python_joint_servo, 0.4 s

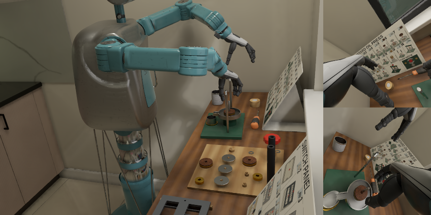R joints 93 23 -103 106 51 -54 61, 477 8 158, 0 0 -100, 80 60 0, 60, tips 15 9 124, 24 84 126, 7 85 125. L joints 111 40 -106 108 63 -71 80, 543 166 262, 0 0 -100, -100 -8 0, 96, tips 15 12 123, 24 -105 124, 6 -106 125. Torso joints 338. Base. Camera 380 -1303 680, -14 91 -39, 99 10 -12
right.servo_j([1.631, 0.405, -1.802, 1.847, 0.892, -0.945, 1.059])
right.gripper.move(0.060)
right.move_thumb(0.015, 0.009, 0.124)
right.move_index(0.024, 0.084, 0.126)
right.move_middle(0.007, 0.085, 0.125)
left.servo_j([1.940, 0.697, -1.842, 1.888, 1.093, -1.240, 1.389])
left.gripper.move(0.096)
left.move_thumb(0.015, 0.012, 0.123)
left.move_index(0.024, -0.105, 0.124)
left.move_middle(0.006, -0.106, 0.125)
torso.move(0.338)
base.move(0.000, 0.000, 0.000)

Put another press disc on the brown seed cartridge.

right.servo_j([1.622, 0.479, -1.808, 1.644, 1.043, -0.794, 0.792])
right.gripper.move(0.061)
right.move_thumb(0.015, 0.008, 0.124)
right.move_index(0.024, 0.083, 0.126)
right.move_middle(0.006, 0.085, 0.125)
